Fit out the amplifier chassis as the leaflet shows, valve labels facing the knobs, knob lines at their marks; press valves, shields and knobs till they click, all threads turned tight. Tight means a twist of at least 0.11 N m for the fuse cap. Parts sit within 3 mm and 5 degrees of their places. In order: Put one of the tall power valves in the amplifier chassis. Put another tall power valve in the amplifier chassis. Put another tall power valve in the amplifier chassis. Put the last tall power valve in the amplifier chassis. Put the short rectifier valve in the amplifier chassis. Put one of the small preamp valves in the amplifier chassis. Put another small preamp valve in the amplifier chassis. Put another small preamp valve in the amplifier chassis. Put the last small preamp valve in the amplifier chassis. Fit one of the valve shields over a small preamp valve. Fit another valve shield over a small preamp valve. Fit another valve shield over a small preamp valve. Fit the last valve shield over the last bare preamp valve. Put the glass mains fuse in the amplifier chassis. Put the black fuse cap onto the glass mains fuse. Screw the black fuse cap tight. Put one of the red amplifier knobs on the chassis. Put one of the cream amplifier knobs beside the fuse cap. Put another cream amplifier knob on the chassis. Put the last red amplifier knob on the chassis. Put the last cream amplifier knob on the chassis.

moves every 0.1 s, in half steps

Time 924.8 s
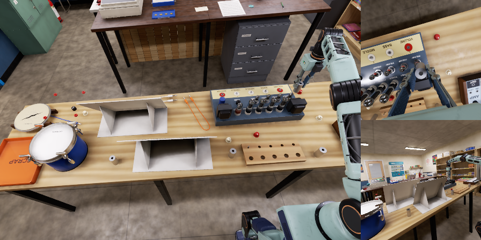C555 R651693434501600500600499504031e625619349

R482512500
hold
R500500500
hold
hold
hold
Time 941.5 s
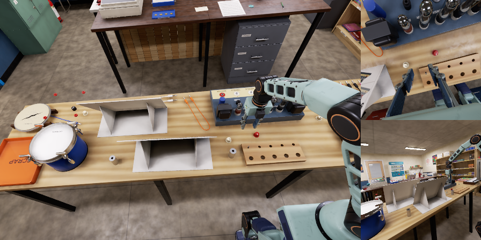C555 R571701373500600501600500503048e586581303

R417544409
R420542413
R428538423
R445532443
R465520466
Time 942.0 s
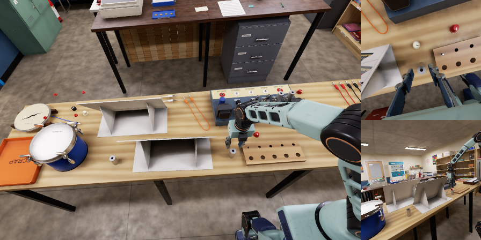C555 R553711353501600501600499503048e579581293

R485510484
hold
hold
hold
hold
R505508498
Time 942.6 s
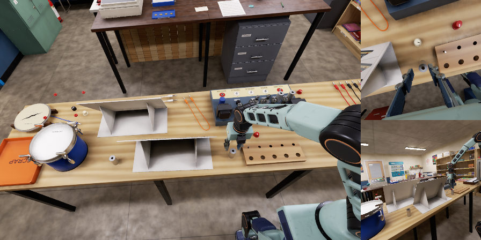C555 R552712352500600500600500503048e578582293

R510522494
R508540493
R504550495
R504546497
R503530499
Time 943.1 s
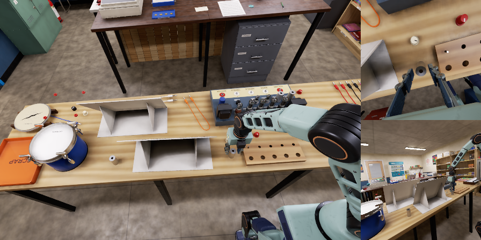C555 R554721351500600500600500503048e575585296

R500516500
hold
hold
R500498500500500500473
hold
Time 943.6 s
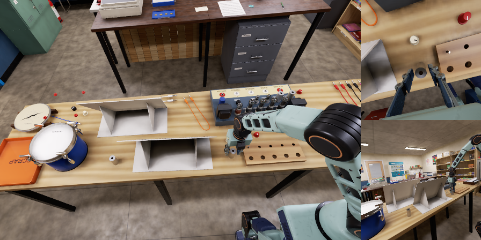C555 R554723351500600500600500503046e575586297

hold
hold
hold
hold
hold
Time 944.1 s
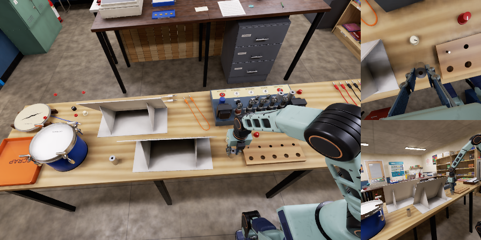C555 R554723351500600500600500503031e575586297

hold
R502484501
R505466507
R519446525
R535434548e529480499
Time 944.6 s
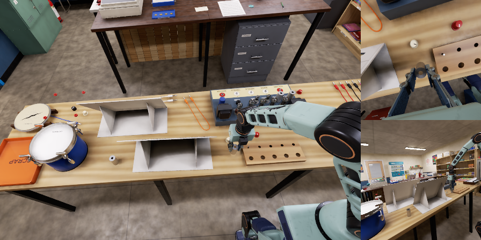C555 R557715354500600501600500503031e578583296

R548430563e530484508
R549434568
R552438572
R555440575
R557442576
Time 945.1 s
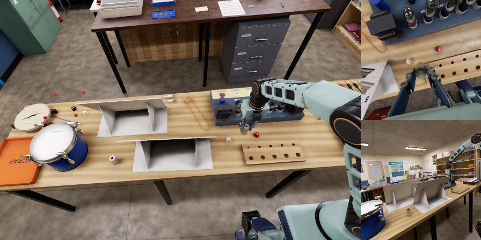C555 R571697374500600500600500503031e586580300

R557444576
R555446575
R558446579
R556452578
R559456581
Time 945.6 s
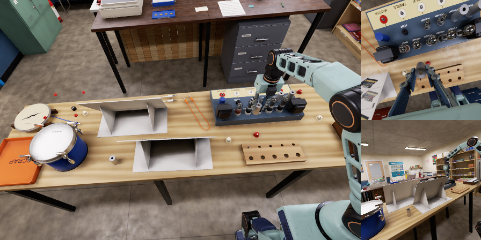C555 R586683395499600500600501503031e592583310

R560460584501500498500
R560468584
R561480587e518550569
R561498587
R560522584
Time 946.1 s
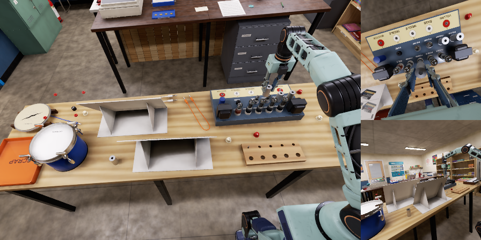C555 R602677418500600499600500504031e597595329

R559546577
R554566563
R548572552
R535558534
R524538520
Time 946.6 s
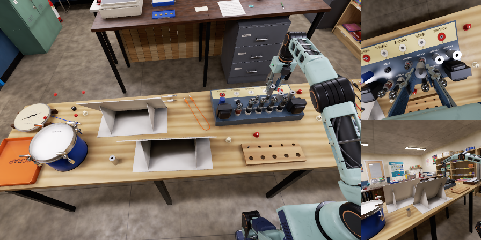C555 R615693431499600499600501503031e606612344

R511516510
hold
hold
hold
hold
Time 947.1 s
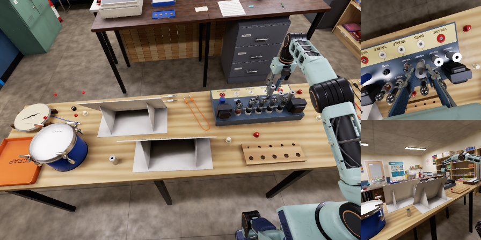C555 R616694432500600500600500503031e607613345

R501510498
R500522496
R500534496
R501538498
R501534498
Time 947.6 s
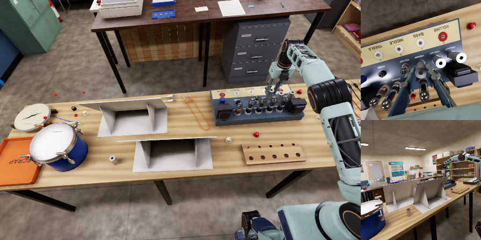C555 R616701431500600500600500503031e606614345

R500526500
R498514499
hold
hold
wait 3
R502504501
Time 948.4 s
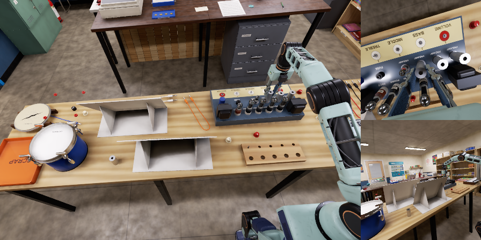C555 R616704431500600500600500503031e606615346

R502508501
R500510500
R498512499
R498512499
R500512500
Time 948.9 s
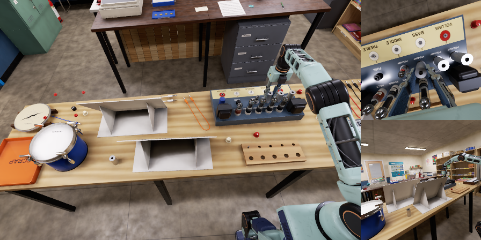C555 R616707431500600500600500503031e606616346

R500512500
R500512500
R498512499
R498514499
R500518500
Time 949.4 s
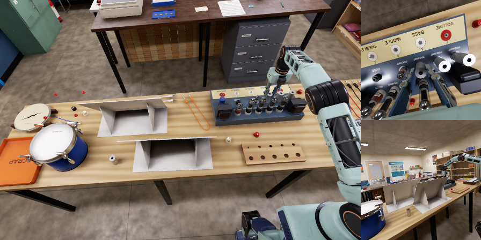C555 R616708431500600501600500503031e606617346

R500524500
R500528500
R499502502
hold
hold
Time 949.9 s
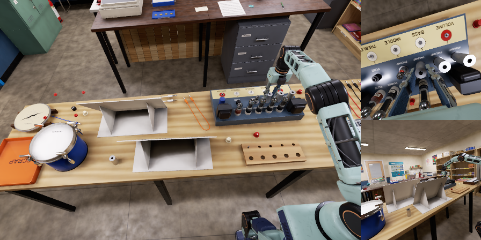C555 R616709432500600500600500504031e606617347

hold
hold
hold
R498500499500500500514
hold
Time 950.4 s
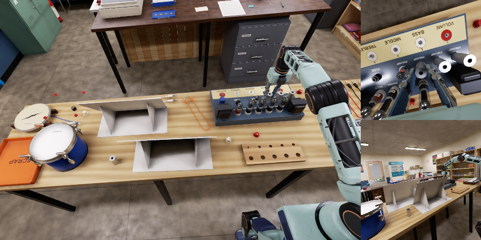C555 R616709431500600500600500504037e606617347

hold
hold
hold
hold
R500484500
R498464499
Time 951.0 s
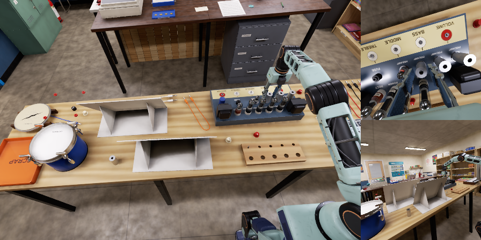C555 R616708431500600500600500504045e606616346

R488442497
R471430491
R436432481
R403442471
R383456462
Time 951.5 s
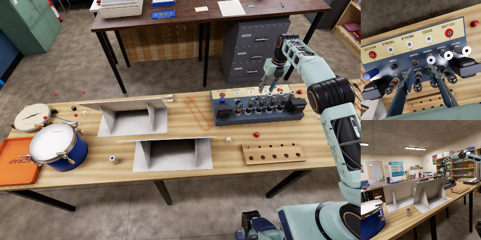C555 R603691428500600500600500504045e601608340

R381468456498500499503
R380478449
R380484445500500500500e440478454
R379490442
R379494438
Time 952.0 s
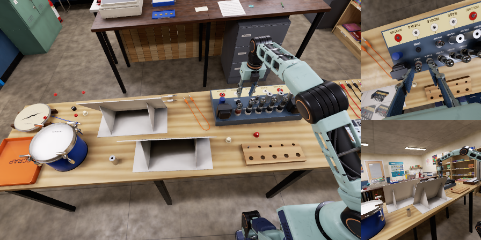C555 R570685414500600500600500504048e585601328

R385500438
R383500435499500502500
R383502435
R380502436
R381502439
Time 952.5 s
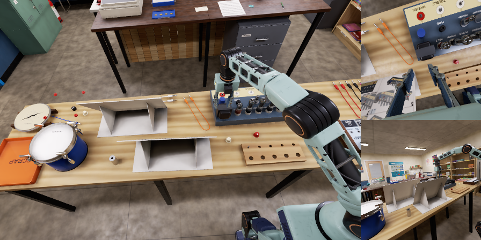C555 R538685397500600500600500503048e573600317

R381500439e452522470
R383498439e450530474
R382500441
R387502444499500502500
R400502450
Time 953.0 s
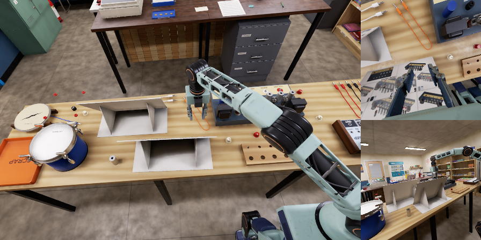C555 R507685381501600500600499503048e560609311

R425502462
R454504476
R480502491
R495500497
R500500500
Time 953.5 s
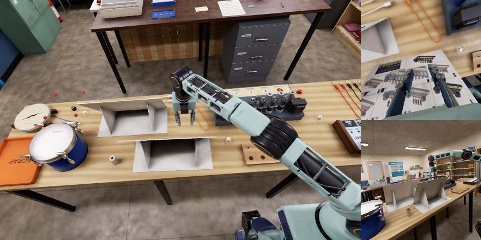C555 R495685375501600500600499503048e556616312

hold
hold
B500502500
B501505500
B502510500
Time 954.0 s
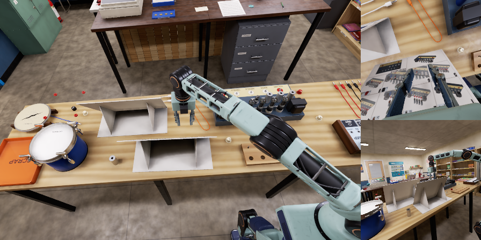C555 R494685375500600500600500503048e555616312

B502514500
B502517500
B503520500
B504524500
B504527500
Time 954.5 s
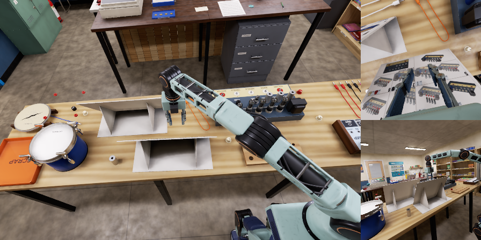C555 R483685376500600500600500503048e546616313

B505530500
B505532500
B505534500
B505536500
B506537500
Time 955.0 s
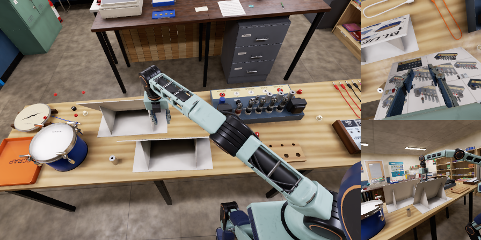C555 R465685378500600500600500503048e528616314

B506538500
B506538500
B506539500
B506539500
B506538500
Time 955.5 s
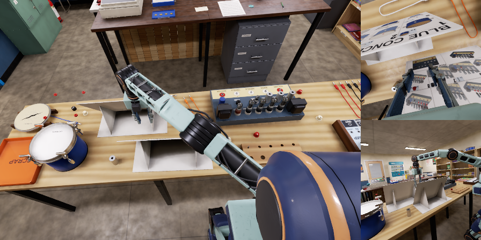C555 R443685380500600500600500503048e507616316

B505536500
B505534500
B505533500
B505530500
B504528500
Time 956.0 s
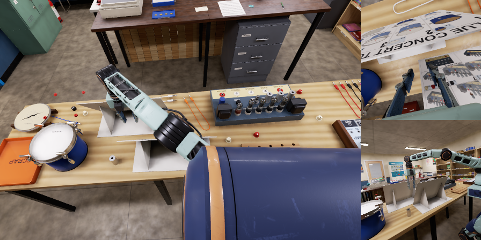C555 R425685382500600500600500503048e488616318

B504525500
B503522500
B503519500
B502515500
B502512500
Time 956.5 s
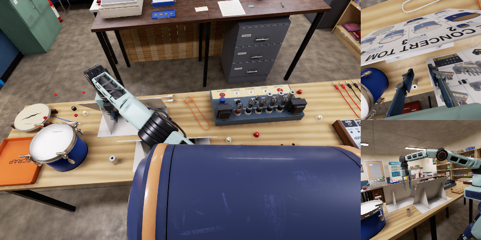C555 R415685383500600500600500503048e477616319

B501508500
hold
hold
hold
hold
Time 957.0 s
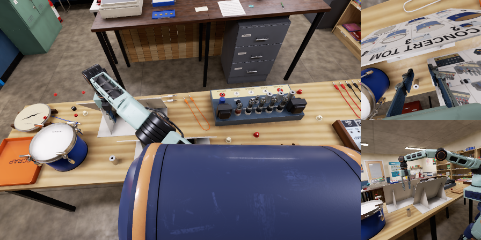C555 R414685383500600500600500503048e475616320

hold
R493506492
R484514481
R468530465
R454540452
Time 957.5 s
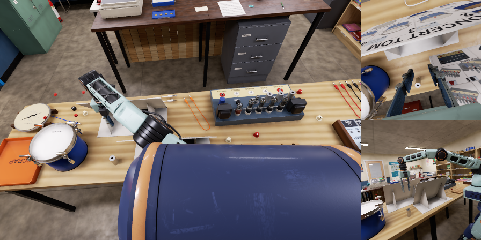C555 R409690377500600500600500503048e473617317

R452548442
R458552435
R472554429
R481556424499498502500
R488552428
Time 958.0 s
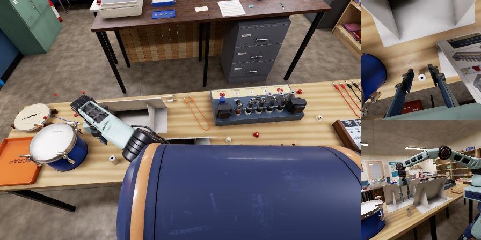C555 R400704359500600500600500504048e467616306

R491548431
R493534450
R495522469
R499512488
R500504496500500500500
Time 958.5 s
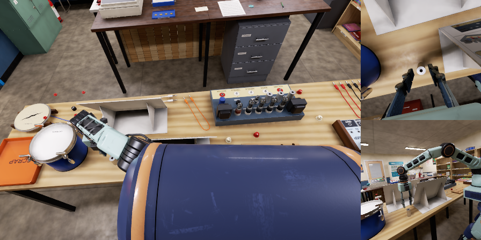C555 R399712349500600500600500504048e466614299

hold
hold
hold
R499508493
R499520484
R498538481
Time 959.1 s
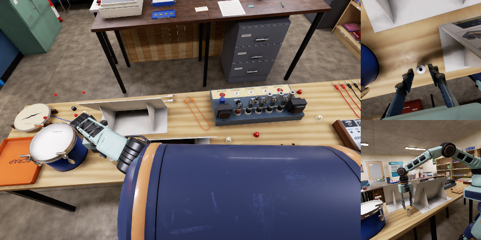C555 R399714347500600500600500504048e465614298

R498550486
R499546493
R499532497
R500516500
R500506500
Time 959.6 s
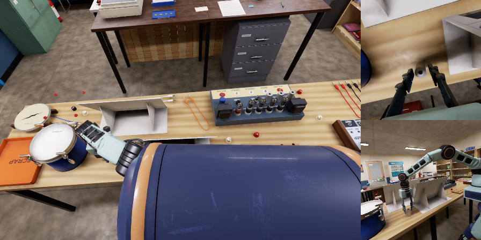C555 R399723345500600500600500504048e463618298

hold
R500500500500500500474
hold
hold
hold
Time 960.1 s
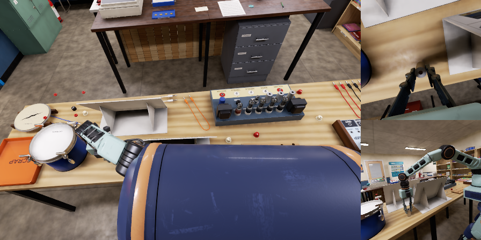C555 R399723345500600500600500504031e463618298

hold
hold
hold
hold
R500482500e500494491
R500460500
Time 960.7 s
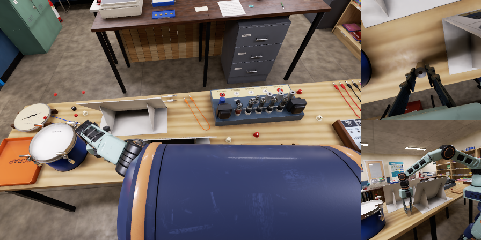C555 R399722346500600500600500504030e463617297

R501426503
R505398509
R507376519
R511374528
R520376541
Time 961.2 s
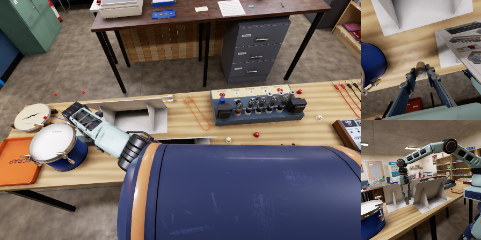C555 R400695349500600500600500504030e469607297

R533384551
R552398563
R568416570
R587440573
R604460570e546456511
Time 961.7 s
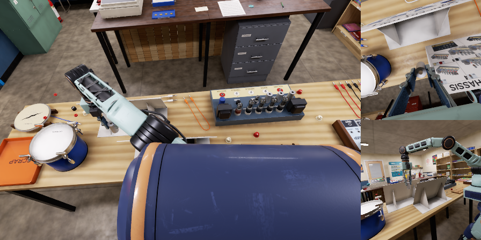C555 R415669366500600500600500504030e479598305

R617476561
R623488552501502498500
R627500545
R629506542
R629510537
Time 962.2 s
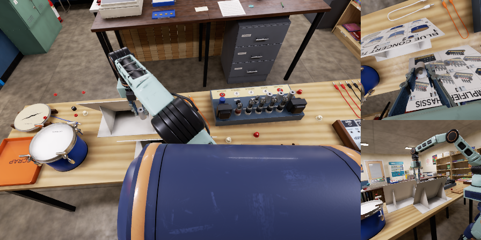C555 R448667380499600500600501504030e495585305

R629514537
R627516536e540480504
R628516534
R629516535499500497500
R629516537
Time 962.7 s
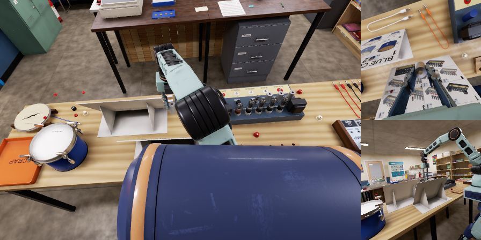C555 R483671389499600500600501504030e507579308

R627518536
R628518539501500498500
R629514542
R625514544e524510538
R622514545
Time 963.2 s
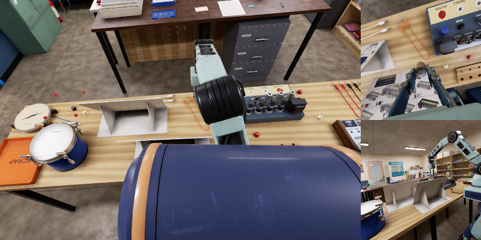C555 R518675400499600499600501504030e516579316

R623514548501500498500
R624512551
R622512552501500498500
R622514552
R622516552
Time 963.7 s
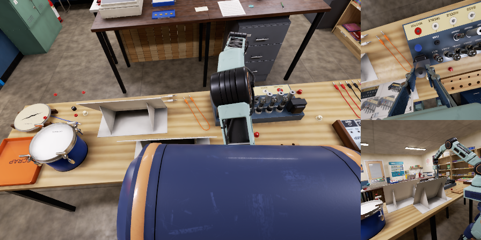C555 R551679414500600499600500504030e527587333

R619520552e550550562
R620524551
R622530552
R622534547
R612540540
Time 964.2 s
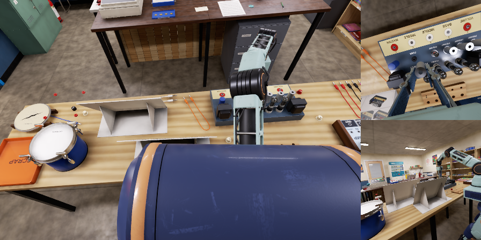C555 R584686427499600499600501504030e546604350

R597542533
R571534523
R544524514
R517510506501500498500
hold
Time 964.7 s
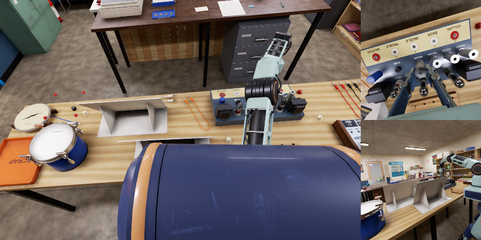C555 R601694433499600499600501504030e560618355

R500498500501500498500
hold
hold
hold
R493508497
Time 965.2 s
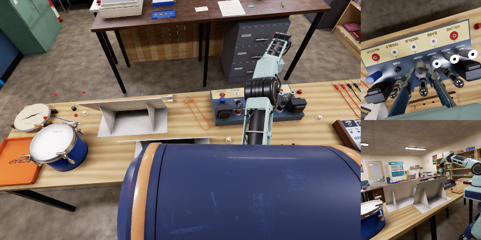C555 R601694433500600500600500504030e559617355

R488518492
R492530494
R498538495
R502538496
R499530497
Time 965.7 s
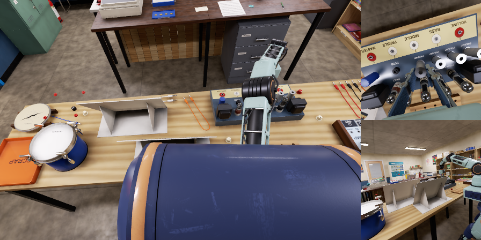C555 R599702431500600500600500504030e557617355

R498516499
R500504500
hold
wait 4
R501502498
R501506498
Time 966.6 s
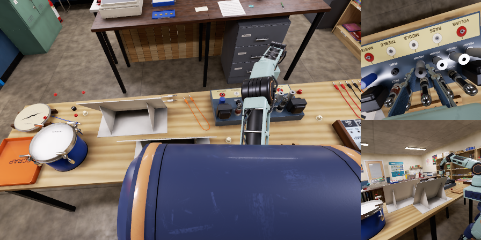C555 R599704431500600500600500504030e557617356

R500510500
R500512500
R500512500
R500510500
R500510500
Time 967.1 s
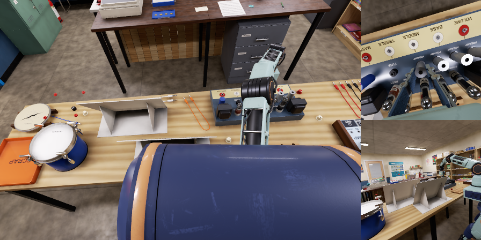C555 R599707431500600500600500504030e557618356

R502512501e496510505
R502512501
R500512500
R500518500
R502522501
